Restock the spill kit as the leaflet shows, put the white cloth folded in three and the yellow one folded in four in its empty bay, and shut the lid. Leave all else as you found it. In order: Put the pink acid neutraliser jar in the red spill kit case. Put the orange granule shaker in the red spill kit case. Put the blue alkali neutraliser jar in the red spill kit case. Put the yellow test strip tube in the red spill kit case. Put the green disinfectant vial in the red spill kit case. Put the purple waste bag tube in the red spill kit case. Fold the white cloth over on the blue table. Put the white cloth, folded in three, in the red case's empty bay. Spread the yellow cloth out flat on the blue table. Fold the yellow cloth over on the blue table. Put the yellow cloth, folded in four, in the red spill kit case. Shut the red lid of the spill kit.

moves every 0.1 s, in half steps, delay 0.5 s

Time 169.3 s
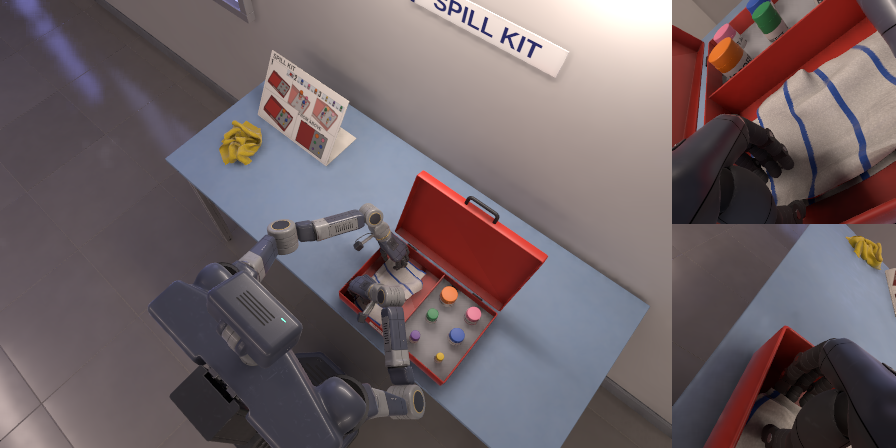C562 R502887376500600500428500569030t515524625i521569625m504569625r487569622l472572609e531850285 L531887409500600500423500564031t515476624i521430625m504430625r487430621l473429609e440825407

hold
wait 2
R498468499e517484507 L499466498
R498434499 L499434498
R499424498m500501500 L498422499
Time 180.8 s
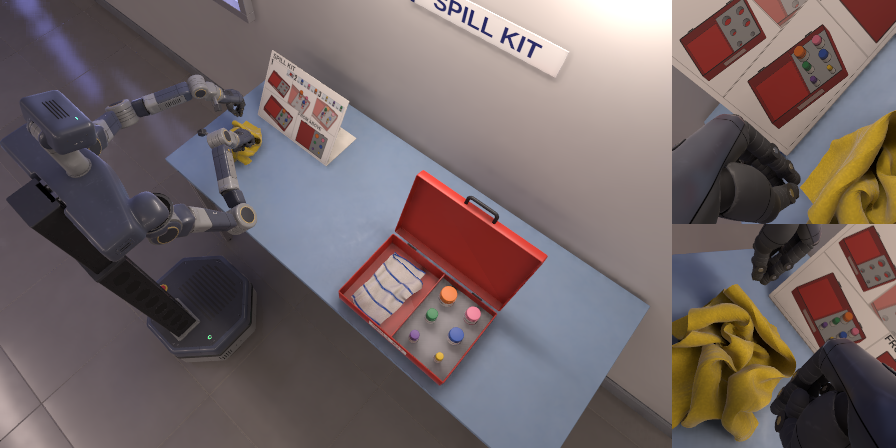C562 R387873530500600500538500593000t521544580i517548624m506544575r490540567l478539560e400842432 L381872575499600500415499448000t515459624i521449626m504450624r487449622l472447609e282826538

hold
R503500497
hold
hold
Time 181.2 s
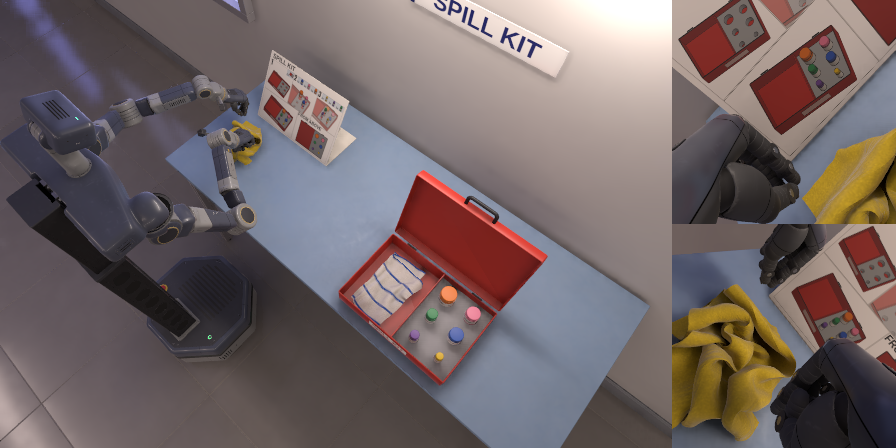C562 R387873530500600500537500593000t521544580i517548624m506544575r490540567l478539560e400842432 L382873577500600500416500446000t515459624i521449626m504450624r487449622l472447609e286825538

hold
R499526498 L499526498
R499554498 L499552498
R501558498 L499558498
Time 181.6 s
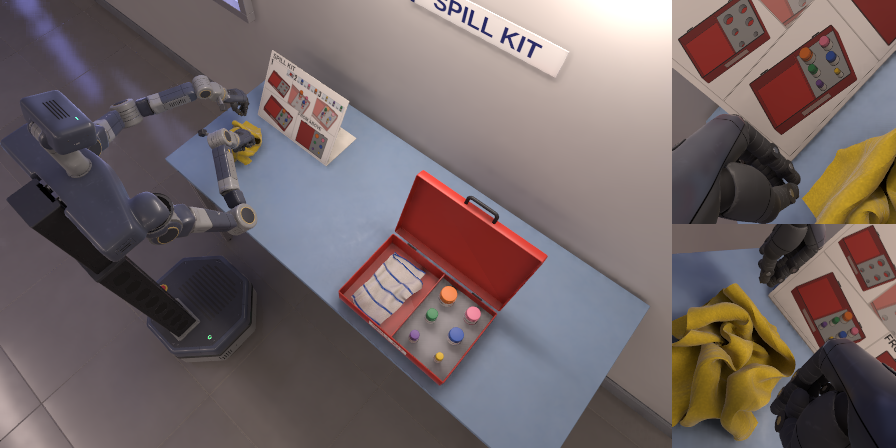C562 R388873530500600500537500593000t521544580i517548624m506544575r490540567l478539560e400842432 L383873577500600500416500446000t515459624i521449626m504450624r487449622l472447609e286826538

R501550498 L499550498
R499544498 L499544496
R499538498500500500500 L499536498500500500500
R499528498 L499526498
R499518498 L501516498i499506498m500501500r500504500l500502500
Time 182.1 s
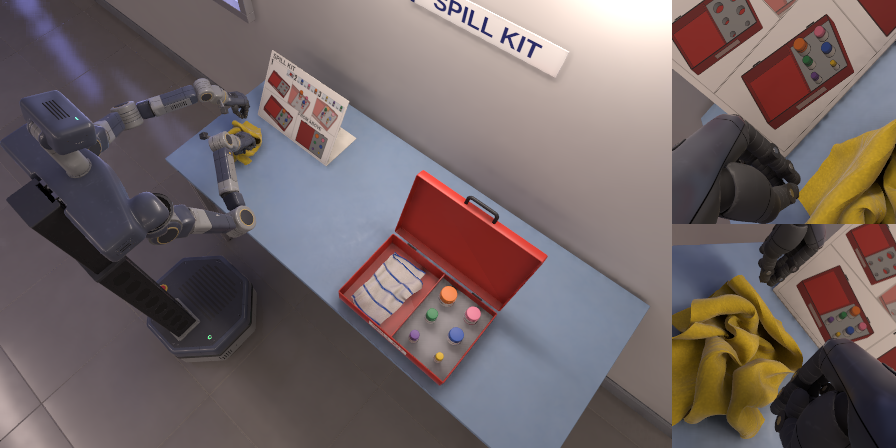C562 R388881529500600500537500593000t521544580i517548624m506544575r490540567l478539560e397846430 L382880577500600500416500446000t515459624i521449626m504450624r487449622l472447609e286829536

R501508498 L501508498t502485494i498513495m501504499l500504500
Ri499504502 Lt504472486i498519491m501508496
Lt505466481i498522489m501509495
Ri500503501 Lt506467482l501501500
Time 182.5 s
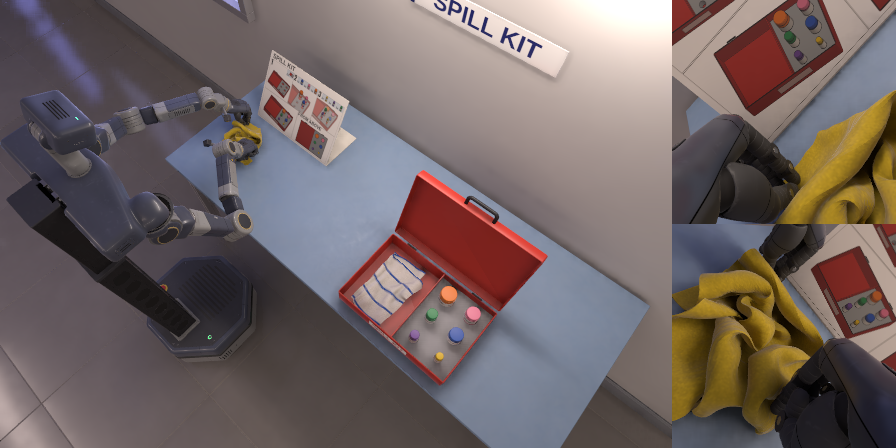C562 R388889530500600500537500593000t521544580i517548624m506544575r490540567l478539560e395847428 L382889577500600500416500446000t515459624i521449626m504450624r487449622l472447609e287832534

R503506497i500501500
R523506494e511494497
R550506491i499503501
R565504489i499505502
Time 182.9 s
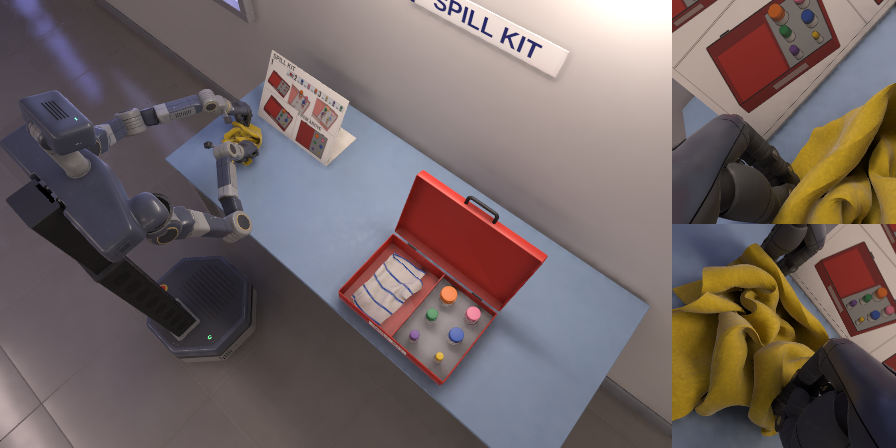C562 R388891530500600501537499593000t521544580i517547624m506544575r490540567l478539560e395848428 L383891577500600500416500446000t514458623i520451625m504452624r487453622l472450609e288832533

R567504490
R569504491
R569504491
R569504491
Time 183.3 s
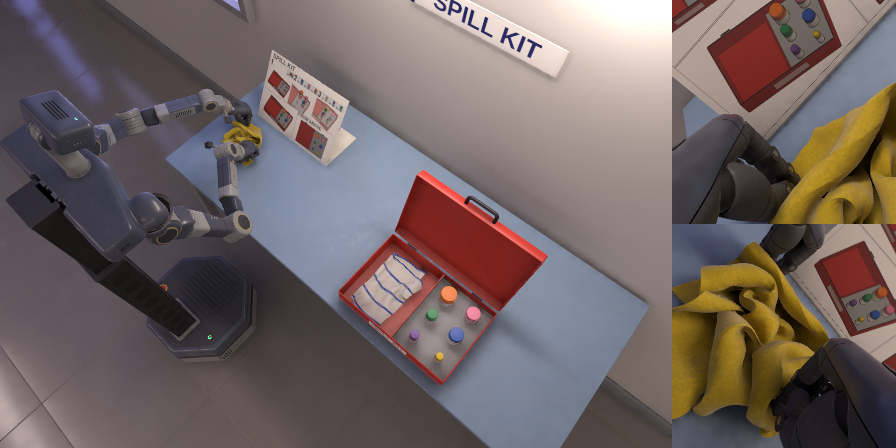C562 R389891530500600500537500593000t521544580i518545623m506544575r490540567l478539560e396847428 L383891577500600500416500446000t514455623i521451625m505451624r487453622l473451609e288832533

R567504490i499504501
R569504491
R569504491e521480500
R567504490i499505502e523480500
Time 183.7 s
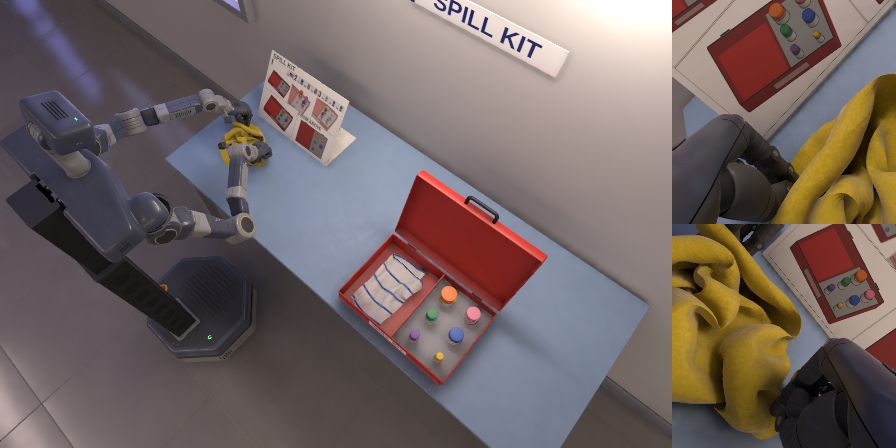C562 R403891528500600500537500593000t521544580i518546623m506544575r490540567l478539560e400846425 L383891577500600500416500446000t514455623i521451625m505451624r487453622l473451609e288832533

R565504489i500501500
R559504490i499503501
R548504493i499502501
R539502494i500499500
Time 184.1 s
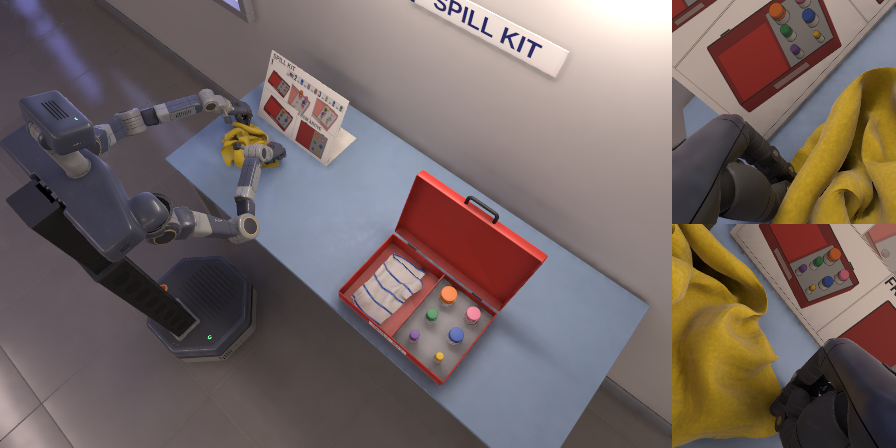C562 R418891527500600500537500593000t521544580i518546623m506544575r490540567l478539560e403844424 L383891577500600500416500446000t514455623i521451625m505451624r487453622l473451609e288832533

R533504495i500501501
R520504495i500499500
R507502496i500499500
hold
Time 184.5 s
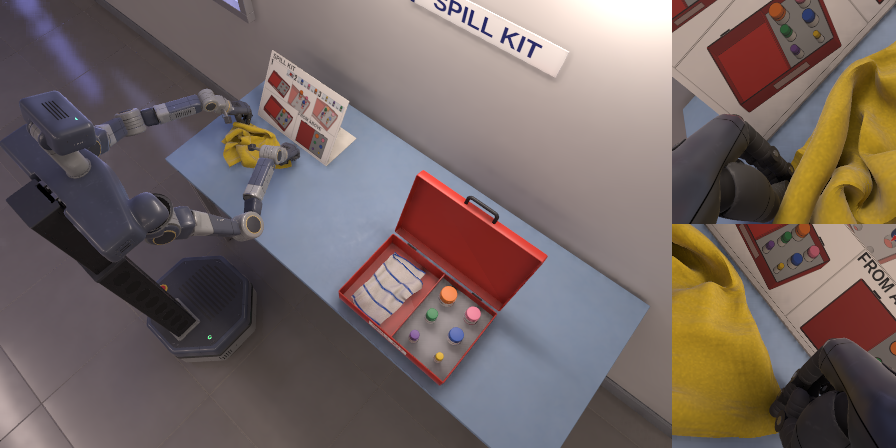C562 R431892525500600500537500593000t521544580i518544622m506544575r490540567l478539560e407840424 L383891577500600500416500446000t514455623i521451625m505451624r487453622l473451609e288832533

R501502496i500501500
hold
R501498498
R499470498i499502501
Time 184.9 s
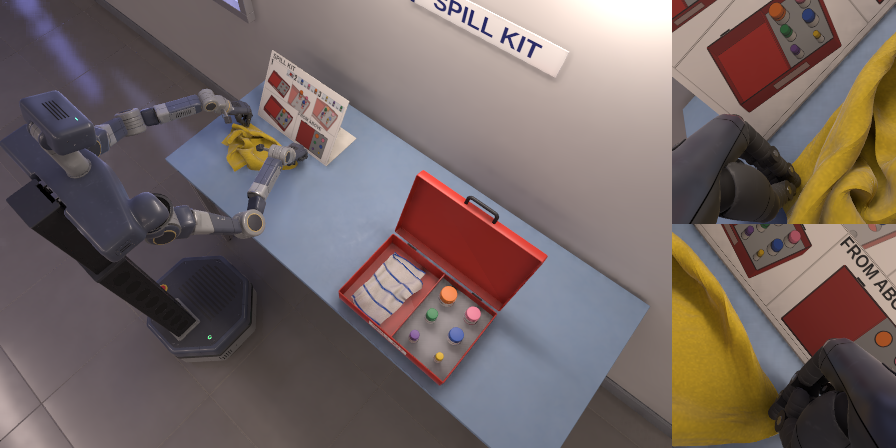C562 R438892525500600500537500593000t521544580i518542622m506544575r490540567l478539560e408838425 L383891577500600500416500446000t514455623i521451625m505451624r487453622l473451609e288832533

R497438497
R480428496i499504502
R455438496i499505502e508492494
R427460494e498504491
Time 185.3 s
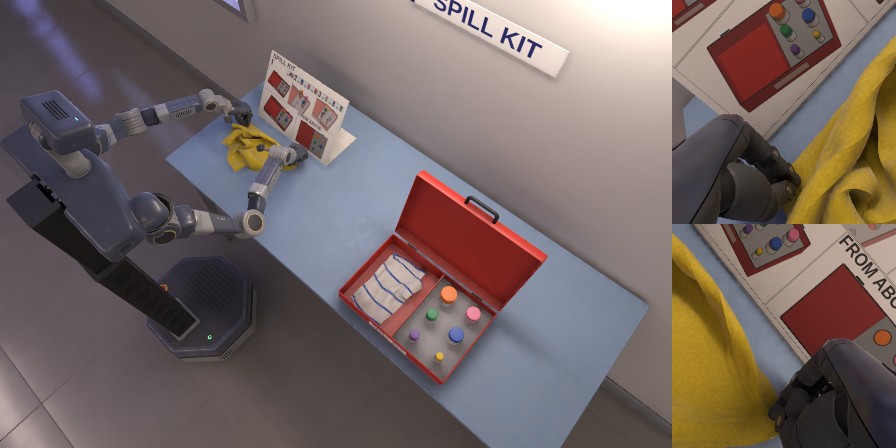C562 R439892525500600500537500593000t521544580i519541621m506544575r490540567l478539560e408838425 L383891577500600500416500446000t514455623i521451625m505451624r487453622l473451609e288832533

R407482492e487518494
R396494491e480524496
R396496493
R396496493i500499500 Lt506470483
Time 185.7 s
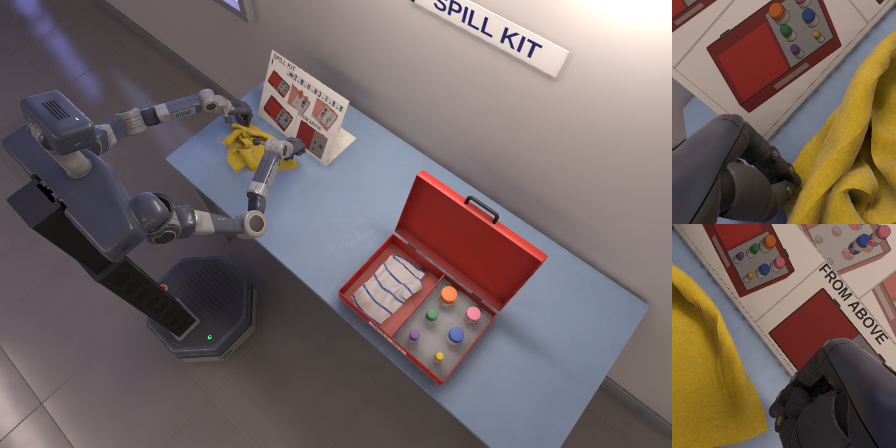C562 R436880524500600500538500593000t521544580i518545623m506544575r490540567l478539560e410837424 L383891577500600500416500446000t514455623i521451625m505451624r487453622l473451609e288832533

R396496491
R396494491i500500501
R396494491
R398496492e481506524
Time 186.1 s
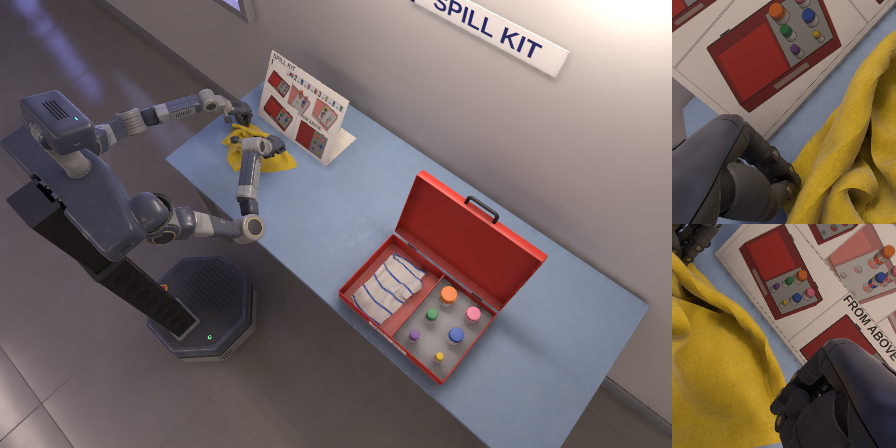C562 R412876523500600500538500593000t521544580i517548624m506544575r490540567l478539560e406841421 L383891577500600500416500446000t514455623i521451625m505451624r487453622l473451609e288832533

R403496491
R437496495
hold
R499500498
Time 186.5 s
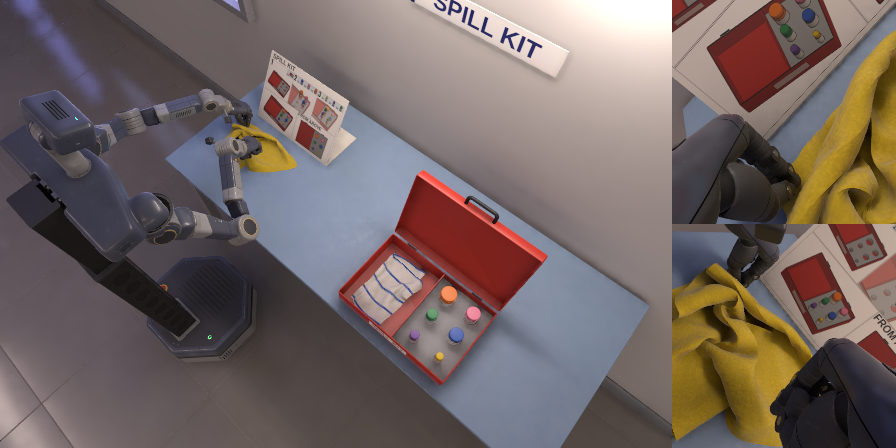C562 R392875521500600500538500593000t521544580i517547624m506544575r490540567l478539560e402845423 L383891577500600500416500446000t514455623i521451625m505451624r487453622l473451609e288832533

hold
hold
hold
hold
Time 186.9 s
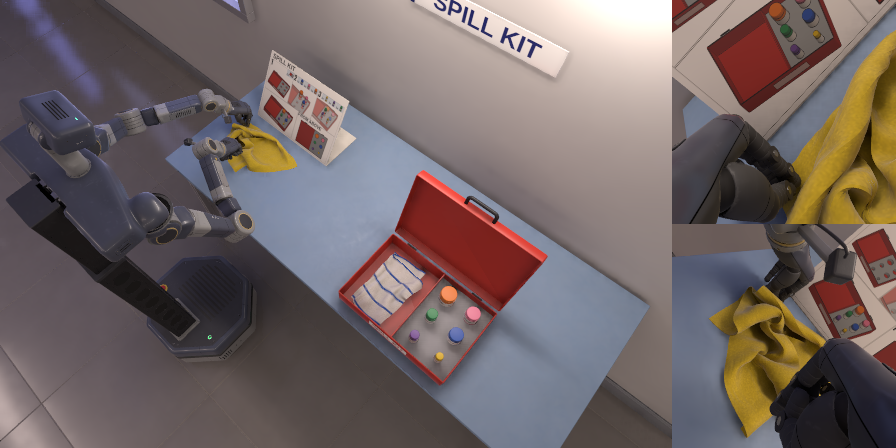C562 R375874520500600500538500593000t521544580i517547624m506544575r490540567l478539560e398846427 L383891577500600500416500446000t514455623i521451625m505451624r487453622l473451609e288832533

R493522517
R485544531
R484550527
R491548516
R496546507
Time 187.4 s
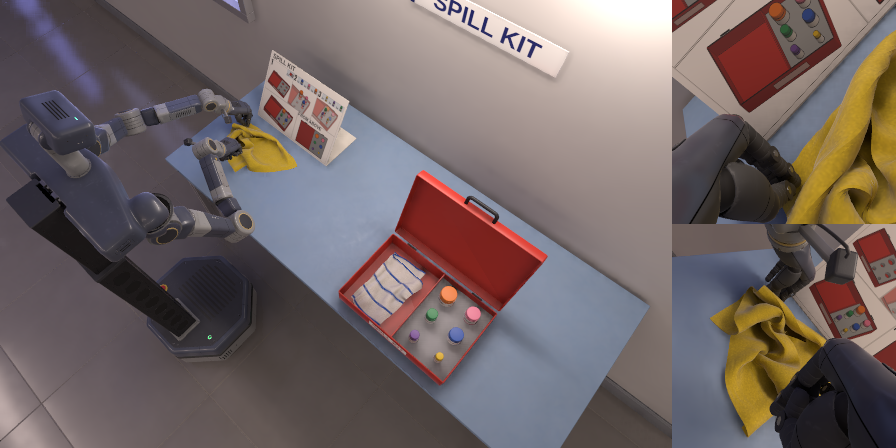C562 R375874520500600500537500593000t521544580i517547624m506544575r490540567l478539560e397846427 L383891577500600500416500446000t514455623i521451625m505451624r487453622l473451609e288832533

R498542499e495506496
R501530498
R501520498
R499510498
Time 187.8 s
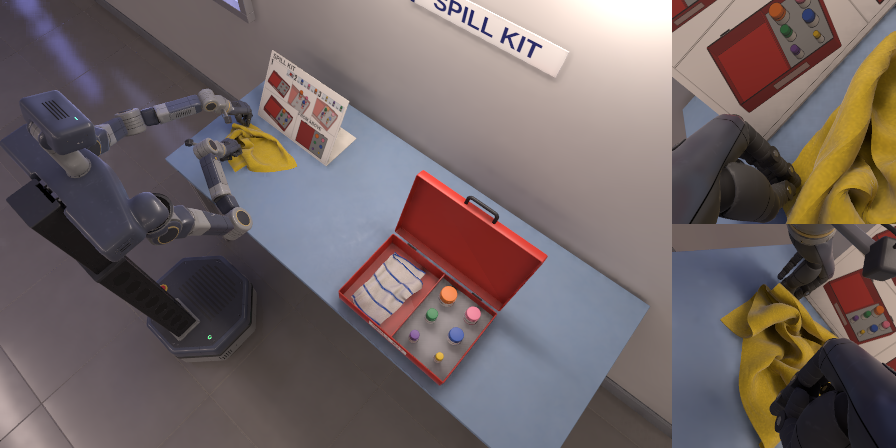C562 R373883526500600500537500593000t521544580i517547624m506544575r490540567l478539560e395847430 L383891577500600500416500446000t514455623i521451625m505451624r487453622l473451609e288832533

hold
hold
R484506514
R469506529i499503501
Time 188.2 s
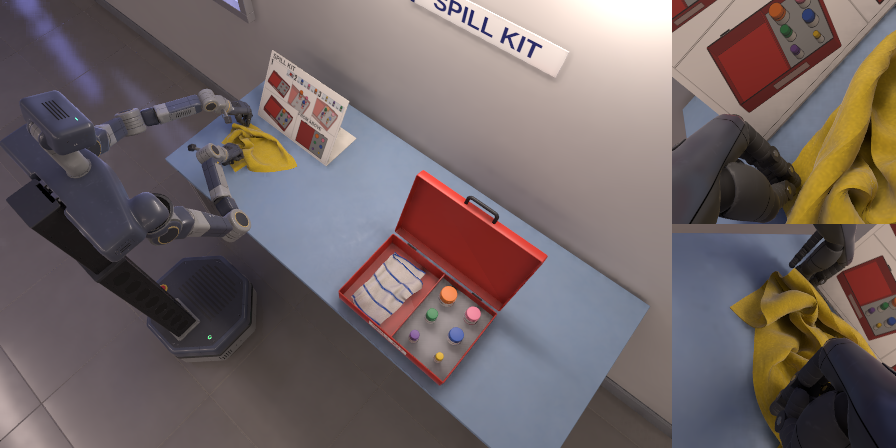C562 R373891526500600500537500593000t521544580i518547624m506544575r490540567l478539560e393848429 L383891577500600500416500446000t514455623i521451625m505451624r487453622l473451609e288832533

R465504534
R468504531
R481504517i499506502
hold
Ri499507502
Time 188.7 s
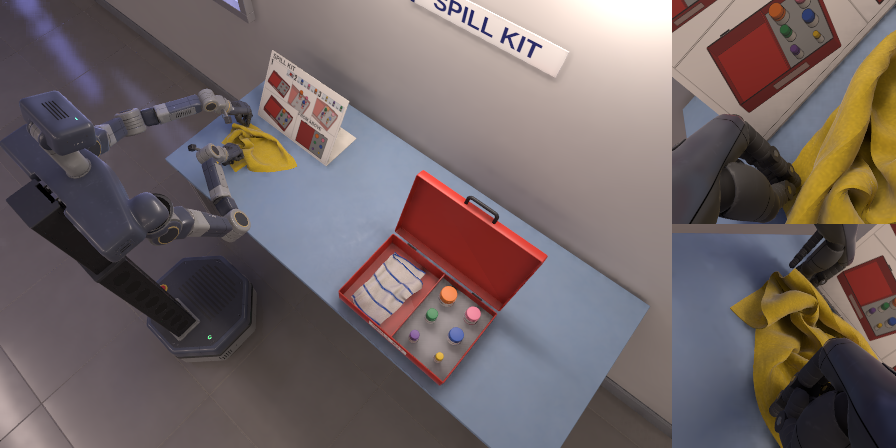C562 R372891528500600500538500593000t521544580i518545624m506544575r490540567l478539560e393848431 L383891577500600500416500446000t514455623i521451625m505451624r487453622l473451609e288832533

R499506498
R499502498i499507502
R499480496i499507502
R499456489i499507502e512488503
